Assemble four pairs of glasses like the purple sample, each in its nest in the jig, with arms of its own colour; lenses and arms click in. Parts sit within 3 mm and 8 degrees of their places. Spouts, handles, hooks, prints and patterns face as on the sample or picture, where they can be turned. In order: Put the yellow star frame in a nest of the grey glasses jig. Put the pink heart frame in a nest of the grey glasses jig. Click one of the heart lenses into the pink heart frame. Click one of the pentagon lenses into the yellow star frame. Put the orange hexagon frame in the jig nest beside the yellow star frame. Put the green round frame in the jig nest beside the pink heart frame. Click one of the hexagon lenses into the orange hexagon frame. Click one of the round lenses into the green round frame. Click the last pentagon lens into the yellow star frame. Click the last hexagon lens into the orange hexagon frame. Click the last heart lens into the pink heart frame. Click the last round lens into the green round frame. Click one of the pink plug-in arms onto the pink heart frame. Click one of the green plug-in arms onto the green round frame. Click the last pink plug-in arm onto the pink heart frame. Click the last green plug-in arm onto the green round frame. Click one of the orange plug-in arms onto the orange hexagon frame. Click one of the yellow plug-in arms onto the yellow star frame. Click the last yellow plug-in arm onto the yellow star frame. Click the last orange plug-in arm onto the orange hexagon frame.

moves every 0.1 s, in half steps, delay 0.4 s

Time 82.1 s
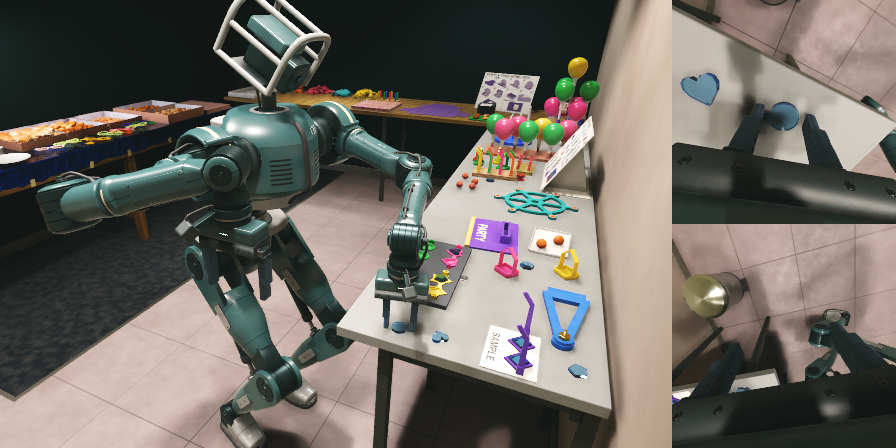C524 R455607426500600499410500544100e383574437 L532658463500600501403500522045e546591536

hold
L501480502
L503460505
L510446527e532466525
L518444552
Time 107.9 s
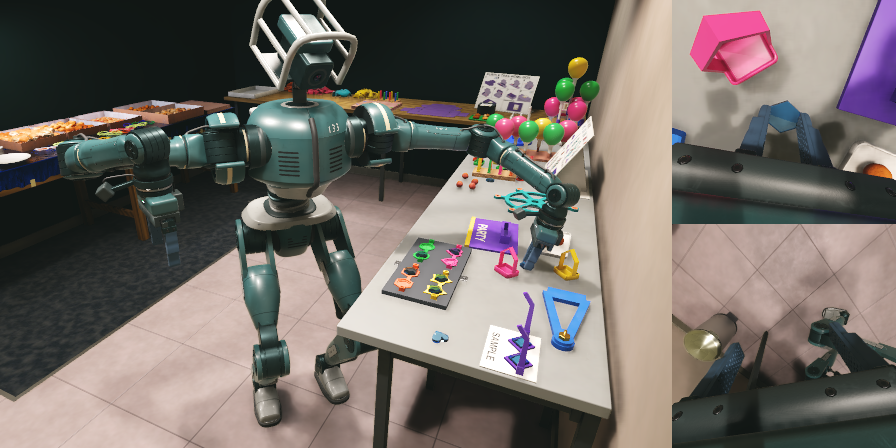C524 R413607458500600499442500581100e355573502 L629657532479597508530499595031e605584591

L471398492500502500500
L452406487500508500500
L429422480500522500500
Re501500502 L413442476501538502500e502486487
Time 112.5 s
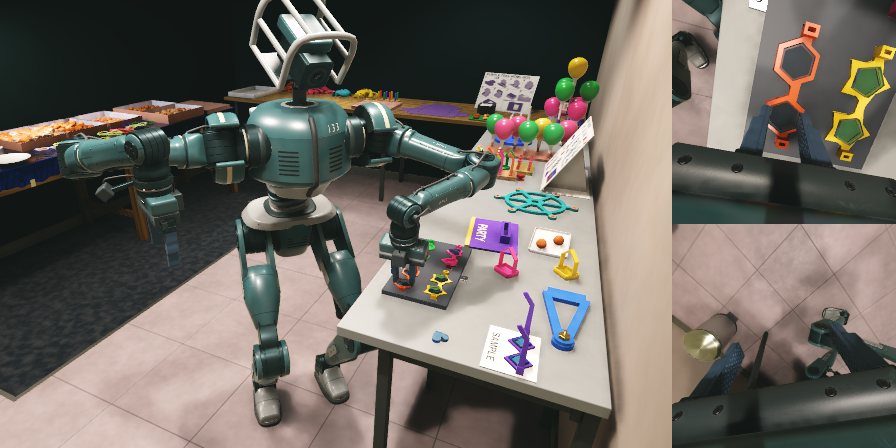C524 R413607458499600499442500581100e355573502 L540654505510597521591500458031e592592543

L500496500
L501478497
L502458492500496500500
L507450470498476501500
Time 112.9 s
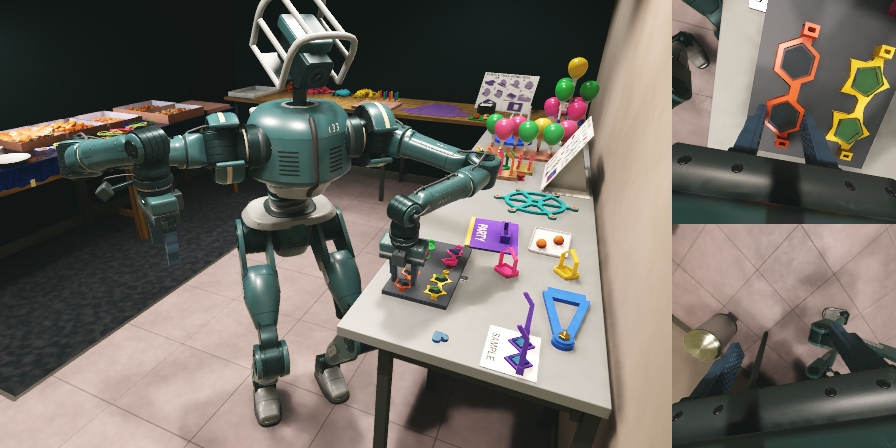C524 R413607458500600499442500581100e355573502 L540654506509597521591500458039e592591543

L512454443494452501505
L512466436494432501500e495480489
L509478443493418500500
L510486444492410498500
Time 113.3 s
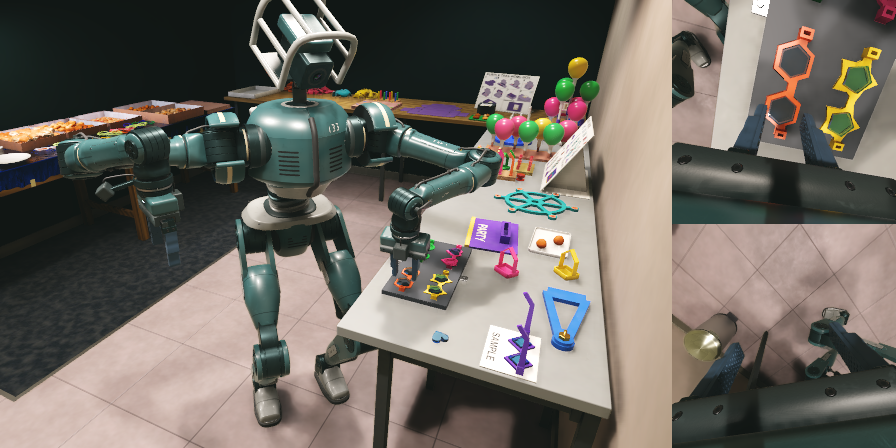C524 R412607458500600499442500581100e355573502 L541647503508598521593500464039e592588542

L512492443490410499500
L513498440491410496500
L512500443492412495500
L514502442493410493500
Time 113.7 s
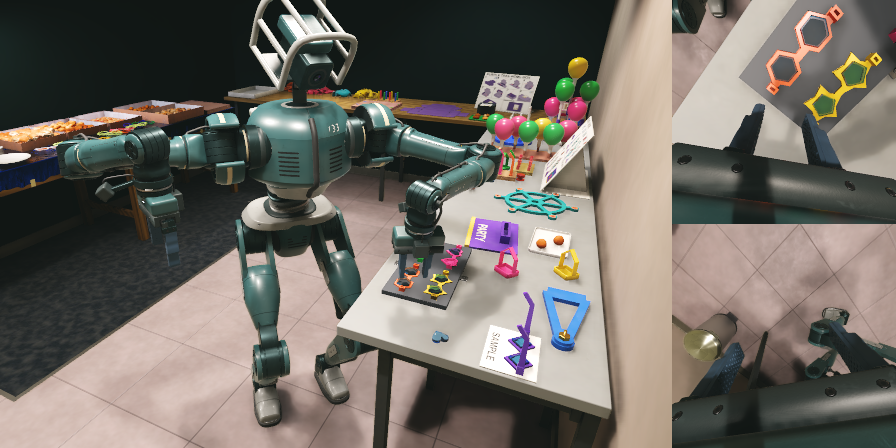C524 R412607458499600499442500581100e355573502 L544641488496599516596499529044e591586540

L515506441493410493500e486494481
L515510444495410491500
L515512444496410490500
L515516441499414491500
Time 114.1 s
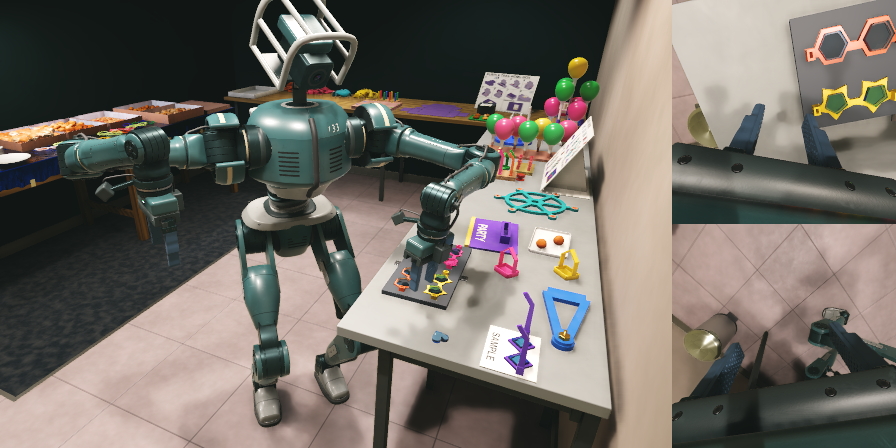C524 R413607458499600499442500581100e355573502 L547641477493599507564499577044e589587538

L517518440499420491500
L516520446499448494500
L512518455499478498500
L508512474
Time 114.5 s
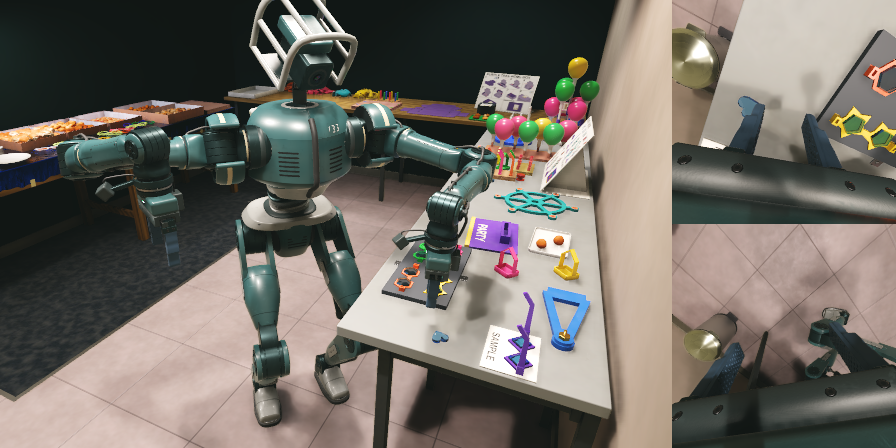C524 R413607458499600499442500581100e355573502 L551644463498600502496498600044e584587532

hold
hold
hold
L499512498
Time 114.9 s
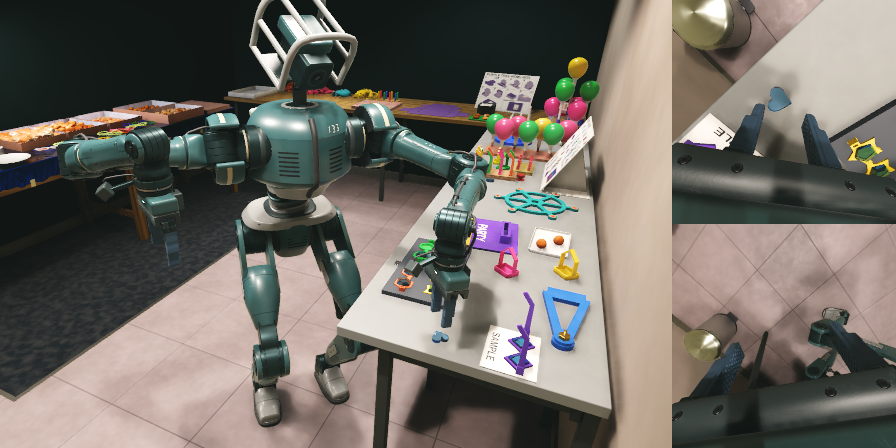C524 R413607458499600499442500581100e355573502 L553647456499600502479498598044e578588526

L499526498
L500536500
L501536502499500498500
L498532501e497508499
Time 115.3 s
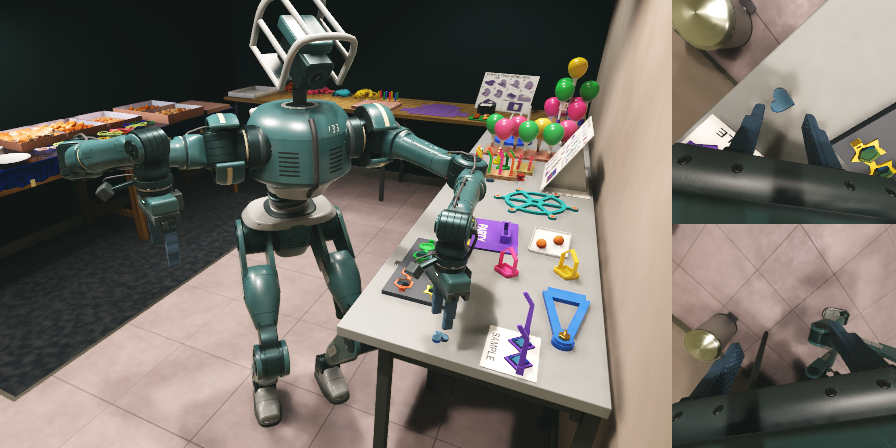C524 R413607458500600499442500581100e355573502 L553648456500600501480499598044e578589526

L498524501
L500516500
L500510500
hold
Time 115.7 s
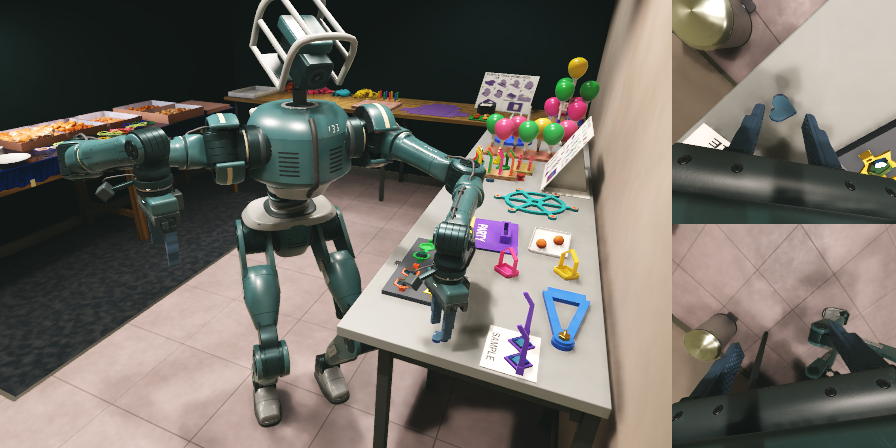C524 R413607458500600499442500581100e355573502 L553655456500600501480499598044e577592526

L500500500
L500500500500500500460
L500500500500500500460
L500500500500500500460
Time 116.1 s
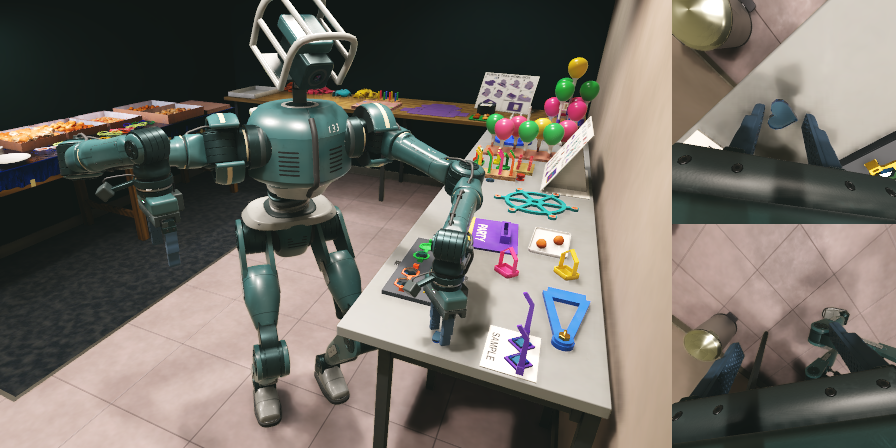C524 R412607458499600499442500581100e355573502 L553658456500600501480499598044e577593526

L500500500500500500466
hold
hold
hold
hold
